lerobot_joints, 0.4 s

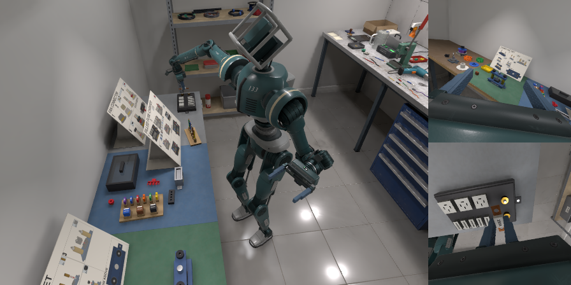R joints 47 99 -82 58 -70 75 -27, 171 -739 110, -18 6 -98, -31 -95 0, 18. L joints -23 5 78 140 -93 63 -31, 272 482 311, 99 11 -7, 11 -99 5, 110. Torso joints 484. Base. Camera 734 897 1029, -33 -68 -65, -88 46 -4
{"right_j1.pos": 47.1, "right_j2.pos": 99.0, "right_j3.pos": -81.7, "right_j4.pos": 57.7, "right_j5.pos": -69.9, "right_j6.pos": 75.2, "right_j7.pos": -26.9, "right_grip.pos": 16, "left_j1.pos": -23.2, "left_j2.pos": 5.4, "left_j3.pos": 77.9, "left_j4.pos": 140.1, "left_j5.pos": -93.4, "left_j6.pos": 63.0, "left_j7.pos": -31.3, "left_grip.pos": 100, "t1.pos": 484.3, "forward.pos": 0.0, "left.pos": 0.0, "turn_left.pos": 0.0}

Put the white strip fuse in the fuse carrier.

{"right_j1.pos": 44.5, "right_j2.pos": 90.0, "right_j3.pos": -84.7, "right_j4.pos": 40.2, "right_j5.pos": -65.4, "right_j6.pos": 77.2, "right_j7.pos": -33.5, "right_grip.pos": 9, "left_j1.pos": -23.2, "left_j2.pos": 5.4, "left_j3.pos": 77.9, "left_j4.pos": 140.1, "left_j5.pos": -93.4, "left_j6.pos": 63.0, "left_j7.pos": -31.3, "left_grip.pos": 100, "t1.pos": 484.4, "forward.pos": -0.1, "left.pos": 0.0, "turn_left.pos": 0.0}
